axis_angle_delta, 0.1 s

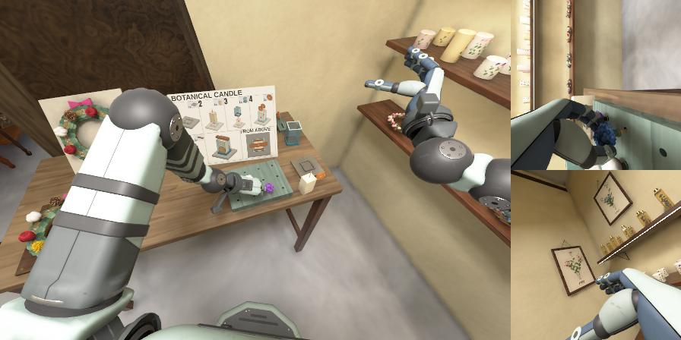R 554 -208 498, 80 60 0, 55 -74 38, 81, tips 13 -10 103, 18 89 104, 3 90 105, -11 90 102. L 523 62 77, 53 1 -85, -1 100 0, 29, tips 13 -17 104, 20 -58 106, 6 -58 106, -8 -34 52. Base. Camera 131 7 673, 63 7 -77, 11 -99 0

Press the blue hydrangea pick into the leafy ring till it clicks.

right position: 0.0 0.0 0.0; rotation: -0.68 -0.74 -0.03 0.1
left position: -0.3 2.2 2.5; rotation: 0.03 0.02 1.00 2.9; gripper: 1.4; thumb: 0.1 -1.8 -0.4; index: -0.1 1.0 -0.2; middle: 0.0 0.9 -0.3; ring: 0.0 0.0 -0.1
base: 0.0 0.0 0.0
